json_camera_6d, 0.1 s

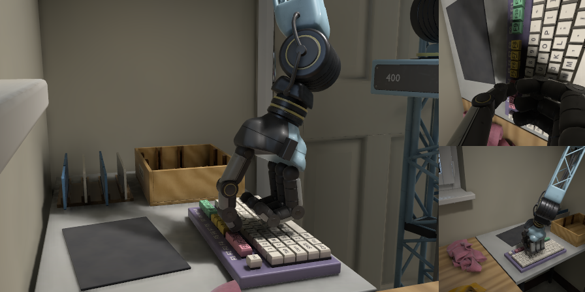R 28 118 724, -42 91 4, 86 38 34, 0, tips 0 0 174, 30 14 132, 0 14 132, -30 14 132. Base. Camera 306, 0 -98 -18
{"arm": {"position": [0.028, 0.118, 0.724], "rotation": [-0.290, -0.174, 0.941, 0.862, 0.381, 0.335], "gripper": 0.000, "thumb": [0.000, 0.000, 0.174], "index": [0.030, 0.014, 0.132], "middle": [0.000, 0.014, 0.132], "ring": [-0.030, 0.014, 0.132]}, "base": [0.000, 0.000, 0.000]}

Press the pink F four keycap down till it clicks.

{"arm": {"position": [0.028, 0.115, 0.727], "rotation": [-0.290, -0.173, 0.941, 0.866, 0.371, 0.335], "gripper": 0.000, "thumb": [0.000, 0.000, 0.176], "index": [0.030, 0.014, 0.133], "middle": [0.000, 0.015, 0.132], "ring": [-0.030, 0.014, 0.132]}, "base": [0.000, 0.000, 0.000]}
